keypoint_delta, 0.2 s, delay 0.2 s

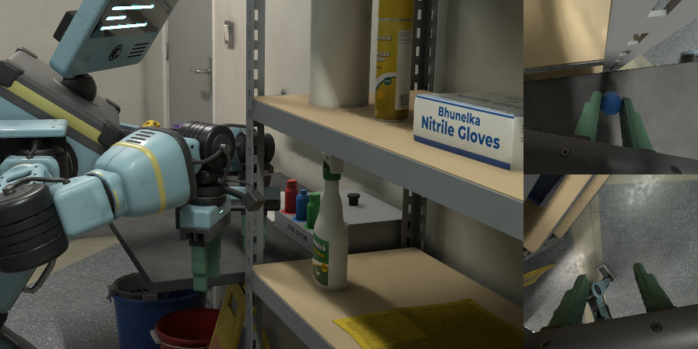R -82 441 1219, 1 100 0, -25 0 -97, 55. L -12 532 1673, 1 94 -35, -100 0 -1, 24. Base. Camera 576, 0 22 98, 100 -1 0

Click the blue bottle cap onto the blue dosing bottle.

R500500500 L505457530526500500479500500 B500500500
